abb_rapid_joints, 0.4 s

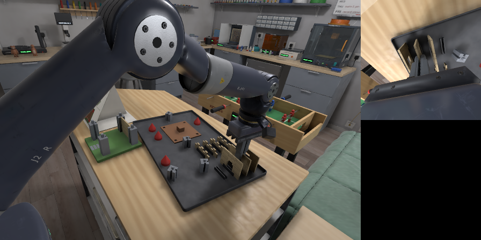R joints 4 62 43 0 75 -83, 683 -45 58, 0 0 -100, -98 19 0, 3. Torso joints 444. Base. Camera 238 -267 429, 56 66 -50, 78 -62 6
MoveAbsJ [4.2,61.6,43.4,0.1,74.9,-83.5], vmax, fine, tool0;
g_MoveTo 3.2;
Set_torso [443.7];
Set_base [0.0,0.0,0.0];

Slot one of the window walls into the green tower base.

MoveAbsJ [3.8,58.8,42.4,-0.3,78.8,-80.8], vmax, fine, tool0;
g_MoveTo 0.2;
